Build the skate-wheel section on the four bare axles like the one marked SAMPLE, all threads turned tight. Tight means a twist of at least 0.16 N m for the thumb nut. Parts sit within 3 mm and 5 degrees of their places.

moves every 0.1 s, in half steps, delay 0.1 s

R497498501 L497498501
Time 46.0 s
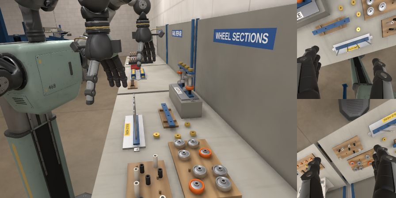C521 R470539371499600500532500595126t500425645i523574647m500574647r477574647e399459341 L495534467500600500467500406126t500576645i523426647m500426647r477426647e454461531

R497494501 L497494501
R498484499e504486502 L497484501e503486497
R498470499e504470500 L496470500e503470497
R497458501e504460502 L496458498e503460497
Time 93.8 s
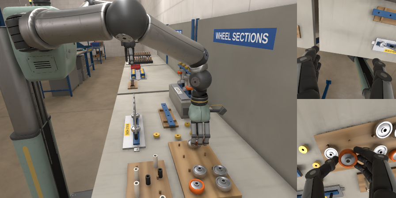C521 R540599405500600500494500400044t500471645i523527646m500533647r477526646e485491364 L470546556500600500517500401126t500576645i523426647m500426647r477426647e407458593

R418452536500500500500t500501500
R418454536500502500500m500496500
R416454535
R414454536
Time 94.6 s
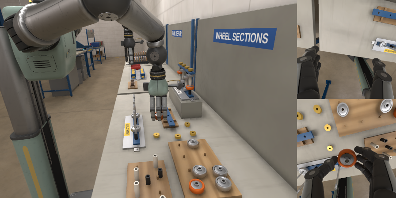C521 R504579420501600500492500400044t500470645i523528646m500531647r477527647e479479357 L470546556500600500517500401126t500576645i523426647m500426647r477426647e408457593

R413462538e500458522
R418468536e503460529
R424474532
R435484527
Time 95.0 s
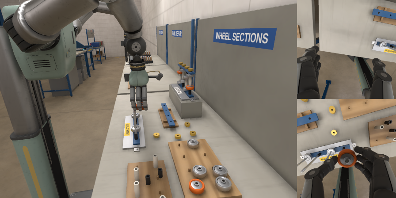C521 R485572428501600500491500400044t500470645i523528646m500531647r477527647e480471361 L470547556500600500517500401126t500576645i523426647m500426647r477426647e408457593

R448492522
R469496511
R490498503
hold
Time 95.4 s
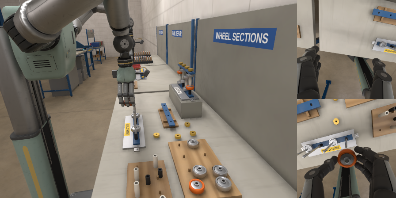C521 R477570432500600500491500400044t500470645i523528646m500531647r477527647e481470365 L470547557500600500517500401126t500576645i523426647m500426647r477426647e408457593

hold
R514518497499500502500
R529534497
R523532496
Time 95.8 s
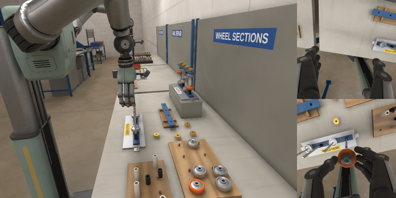C521 R479573432499600500491500400044t500470645i523528646m500531647r477527647e482473365 L470546557500600500517500401126t500576645i523426647m500426647r477426647e408457593

R507522499
R498518499500500500500
R496520498
R499532497501496503500
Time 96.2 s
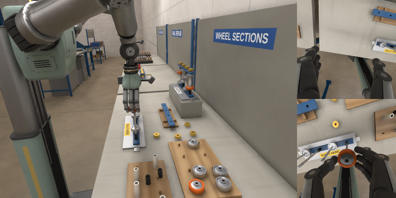C521 R481579432499600500490500400044t500470645i523528646m500531647r477527647e484476366 L470547557500600500517500401126t500576645i523426647m500426647r477426647e408457593

R501546498501492507500e510526506
R501548498501490518500
R503542499501490529500
R503538499503492536500
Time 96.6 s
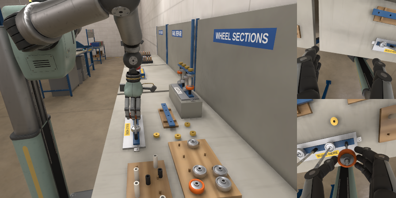C521 R481588432489599500496500400044t500470645i523528646m500531647r477527647e486482368 L470547557500600500517500401126t500576645i523426647m500426647r477426647e408457593

R503536499503492536500
R503536499501492535500
R502534501498490536500
R502534501498490536500
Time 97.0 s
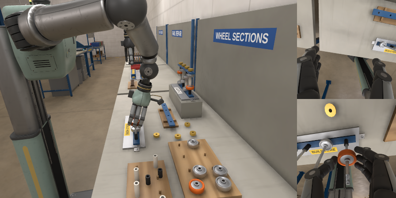C521 R482597432462593499503500400044t500470645i523528646m500531647r477527647e490490375 L470546556500600500517500401126t500576645i523426647m500426647r477426647e408457593

R502534501498490532500
R499538502499486517500
R497538501500484504500
R496522498500490500500
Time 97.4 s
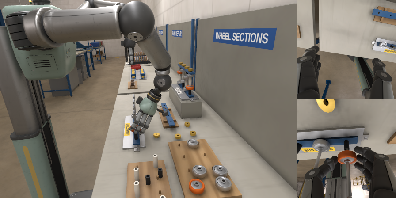C521 R482605433446584494513501401044t500470645i523528646m500532647r477527647e493497386 L470547557500600500517500401126t500576645i523426647m500426647r477426647e408457593

hold
hold
hold
Rt500501500m500497499
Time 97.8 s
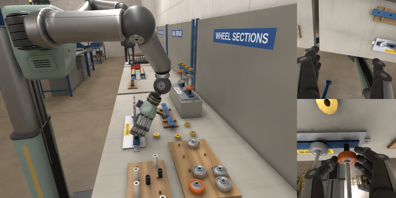C521 R482607432446584492515500401044t500470645i523528646m500531647r477527647e493497387 L470547557500600500517500401126t500576645i523426647m500426647r477426647e408457593

R498498499m500499500
Rt500499500m500501500
Ri500501500r500501500
R497496497t500498500i500502500m500501500r500502500
R501490498501500498500m500501500
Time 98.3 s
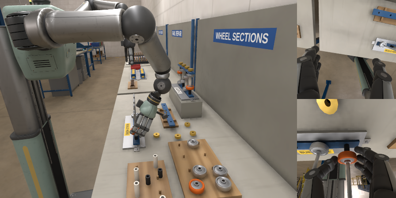C521 R482606432446584492515500401046t500469645i523528646m500533647r477528647e493497387 L470547557500600500517500401126t500576645i523426647m500426647r477426647e408457593

R513476501502500490500t500496500i500504500m500503500r500504500
R523460501503500482500t500493500i500507500m500506500r500507500
R530448501504500476500t500490500i500510500m500508500r500510500
R534446501504500469500t500489500i500512500m500510499r500512500
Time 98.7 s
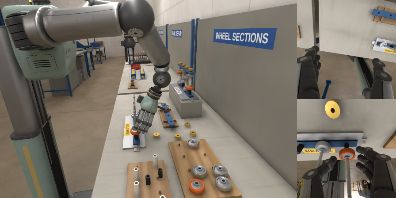C521 R487599433457590494515500401057t500464645i523534646m500538647r477534647e492490382 L470547557500600500517500401126t500576645i523426647m500426647r477426647e408457593

R548458494503500471500t500491500r500510500e488454476
R564474485504502474500i500506500m500504499e489468478
R577494475505504472500m500501500e490484477
R582510469504504469500
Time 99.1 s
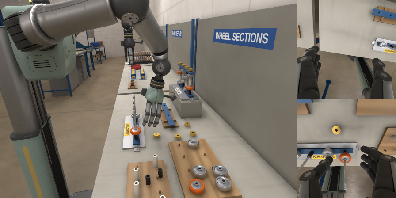C521 R501593431478597497514500401071t500456645i523543646m500544646r477544647e489483376 L470546557500600500517500401126t500576645i523426647m500426647r477426647e408457593

R585518466504506469500
R588522465502508473500
R588526465502508479500
R589526467502508486500e506536502
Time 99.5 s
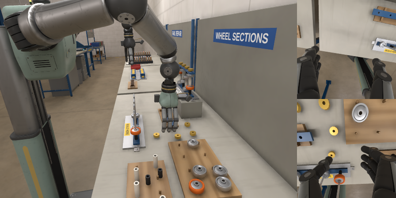C521 R522598423497600500509500400072t500455645i523544646m500544647r477544647e488485372 L470546556500600500517500401126t500576645i523426647m500426647r477426647e408457593

R584526470501506492500e509540510
R579526472501504498500
R566522477
R550516484501502498500
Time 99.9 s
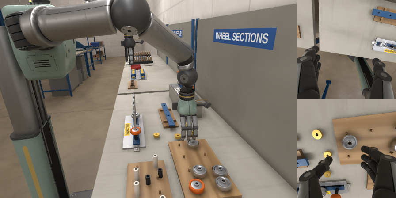C521 R539604418499600500506501400072t500455645i523544646m500544647r477544647e490492377 L470547556500600500517500401126t500576645i523426647m500426647r477426647e408457593

R525506491e505518515
R506500496e502512505
Re501508503
hold
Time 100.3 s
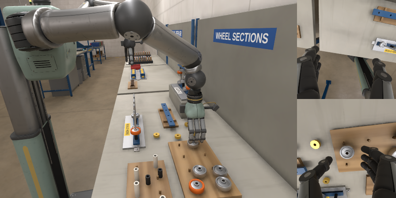C521 R543605416500600501505501400072t500455645i523544646m500544647r477544647e491494378 L470546557500600500517500401126t500576645i523426647m500426647r477426647e407457593

hold
R498522499t500501500i500498500m500498500r500498500
R498544499t500505500i500495500m500495500r500495500
R498546499t500508500i500491500m500492500r500491500
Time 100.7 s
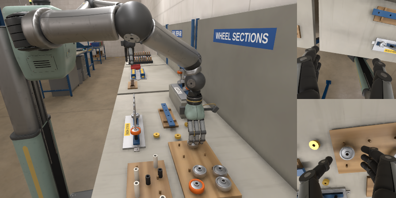C521 R543610417500600501505501400069t500456645i523542646m500543647r477542647e491497379 L470547557500600500517500401126t500576645i523426647m500426647r477426647e407457593

R498532499t500511500i500489500m500489500r500489500
R499518497t500511500i500489500m500489500r500489500
R496508498t500509498i500496499m500495499r500496499
R498502499t500501500i500499500m500499500r500499500
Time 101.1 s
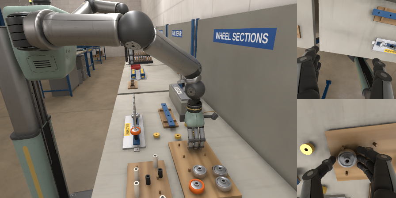C521 R543615416500600501505501400047t500467645i523531646m500532647r477531647e492501380 L470547557500600500517500401126t500576645i523426647m500426647r477426647e407457593

Rt500502500i500498500m500498500r500498500
Rt500507499i500496500m500496500r500496500
R498496499t500518495i500491498m500491498r500491498
R498494499t500525491i500488497m500487497r500487497
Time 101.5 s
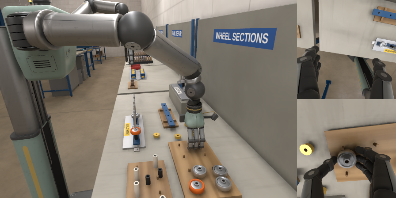C521 R543616417500600501505501400043t500471644i523528646m500532647r477528646e492501380 L470547557500600500517500401126t500576645i523426647m500426647r477426647e407457593

R498488499t500517495i500493499m500489498r500492499
R496476498t500510498r500496500
R493462501t500506499i500499500m500489498r500499500
R473446517t500503500i500500501m500491499r500501500
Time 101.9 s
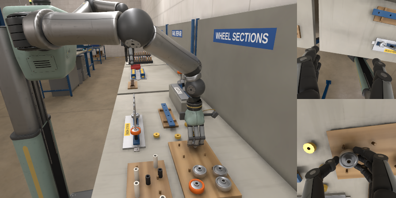C521 R543611417500600501505501400042t500474644i523524645m500533647r477524646e491498379 L470547557500600500517500401126t500576645i523426647m500426647r477426647e407457593

R451434534500502500500t500502500i500501500m500492499r500502500
R433436546498504499500t500501500i500502500m500493499
R426442554t500501500i500502500m500494499r500503500
R425448556499504502500t500501500r500502501
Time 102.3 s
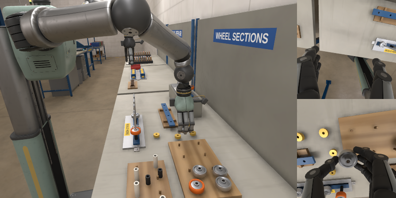C521 R530598427501600500503500400043t500472645i523526646m500533647r477526646e490489374 L470546556500600500517500401126t500576645i523426647m500426647r477426647e407457593

R425452556499506502500t500501500i500502501
R424454558500506500500t500500499m500495500
R422454559502506501500
R420454558501506503500t500501500e504472528
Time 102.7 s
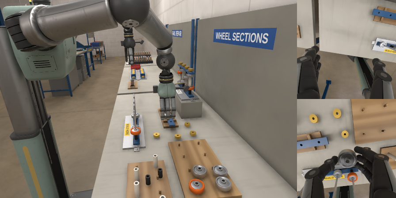C521 R514588439501600500498500400044t500470645i523528647m500532647r477527647e489485376 L470547557500600500517500401126t500576645i523426647m500426647r477426647e408457593

R422456559499506502500t500501500m500497499
R421458561500506500500r500501500e505466545
R419460560502506501500e502458548
R420462558e501466555
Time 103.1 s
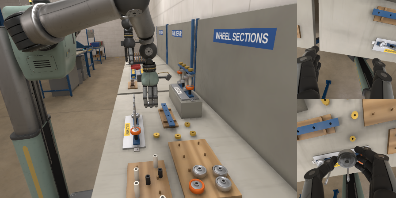C521 R496578453501600500494500400044t500469645i523528647m500531647r477528647e490476385 L470547557500600500517500401126t500576645i523426647m500426647r477426647e408457593

R419464560500504500500
R425468556500504500500e498468562
R432474550i500501500e492460562
R441482543502502501500e493474553
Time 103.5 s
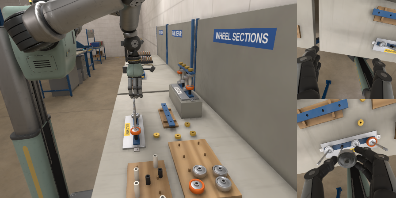C521 R480572465501600500491500400044t500469645i523528647m500531647r477528647e490469399 L470547557500600500517500401126t500576645i523426647m500426647r477426647e408457593

R451490534
R472496516
R491500501499500502500
R499500497
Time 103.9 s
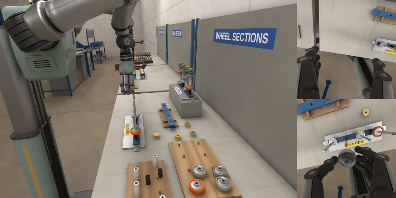C521 R474571470500600500490500400044t500469645i523528647m500531647r477528647e489468405 L470547557500600500517500401126t500576645i523426647m500426647r477426647e408457593

hold
hold
hold
R516518498501500503500
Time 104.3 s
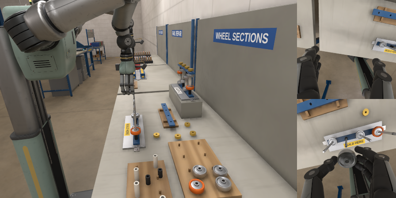C521 R474571470500600500491500400044t500469645i523528647m500531647r477528647e489468405 L470547557500600500517500401126t500576645i523426647m500426647r477426647e408457593

R532536496
R525534493
R509522495
R499518497500500500500
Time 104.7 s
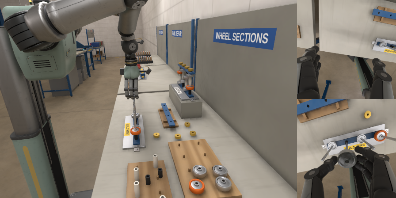C521 R479578470498600500490500400044t500469645i523528647m500531647r477528647e491473404 L471547557500600500517500401126t500576645i523426647m500426647r477426647e408457593

R496518500
R498530499501496503500
R499544497501490507500
R502548496501490518500
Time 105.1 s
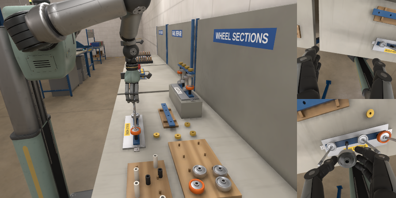C521 R478585470496600500494500400044t500469645i523528647m500531647r477528647e492478405 L470547557500600500517500401126t500576645i523426647m500426647r477426647e408457593

R503544497501492529500
R503538497501492535500
R503536499502490538500
R503536499502492538500
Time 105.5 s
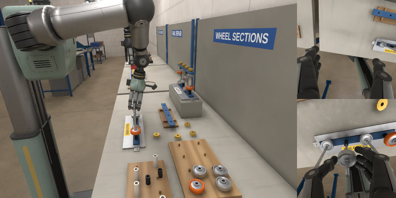C521 R479594470471596500501500400044t500469645i523528647m500531647r477528647e494488405 L470547557500600500517500401126t500576645i523426647m500426647r477426647e408457593

R503534499501492535500
R501534498497490533500
R501536498497488529500
R500538500499486517500
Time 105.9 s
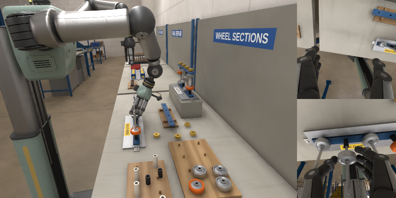C521 R479602470448585495509500400044t500469645i523528647m500531647r477528647e494496414 L470547557500600500517500401126t500576645i523426647m500426647r477426647e407457593

R498538499500484504500
R498522499
hold
hold
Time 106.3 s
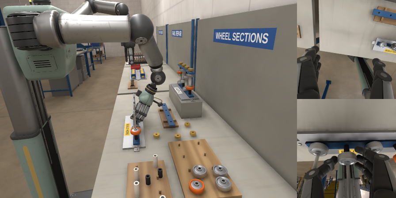C521 R479607470446584491516500401044t500470645i523528647m500531647r477528647e493500420 L470547557500600500517500401126t500576645i523426647m500426647r477426647e408457593

hold
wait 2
R497500497
hold
hold
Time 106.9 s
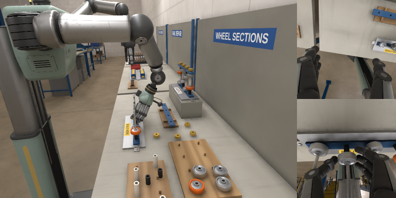C521 R479607470447584492516500401044t500470645i523528647m500531647r477528647e493500420 L470547557500600500517500401126t500576645i523426647m500426647r477426647e408457593

Rt500501500m500498500
R497498497m500499500
Rt500499500m500501500
Ri500501500r500501500
R499496497t500498500i500502500m500501500r500502500
